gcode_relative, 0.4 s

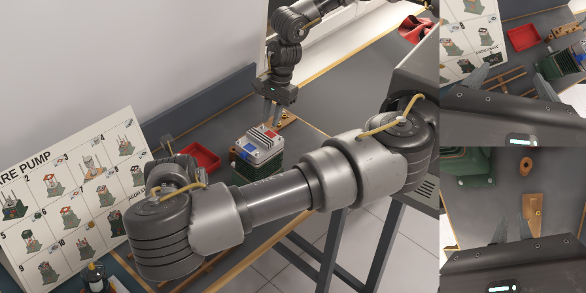R 534 -135 106, -1 21 -98, 100 1 -1, 22. L 518 280 196, 48 -46 -75, -69 -72 0, 94. Camera -101 934 1128, 45 -59 -67, -79 -61 0

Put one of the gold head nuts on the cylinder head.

T1 G91 G1 X27.0 Y-35.1 Z-49.2 A-10.3 B-0.4 C2.8 S22.3
